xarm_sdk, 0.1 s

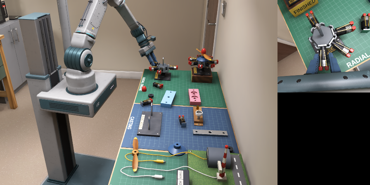R 341 446 883, 49 -6 -87, -29 -95 -11, 25. Base. Camera 693 -1147 1530, -24 85 -47, 96 27 -1
arm.set_servo_cartesian([340.8, 445.6, 882.5, -173.1, -29.1, -20.6])
arm.set_gripper_position(194)
base.move(0.0, 0.0, 0.0)

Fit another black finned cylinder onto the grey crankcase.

arm.set_servo_cartesian([340.3, 445.8, 877.4, -173.1, -29.0, -20.6])
arm.set_gripper_position(0)
base.move(-0.3, 0.0, 0.0)
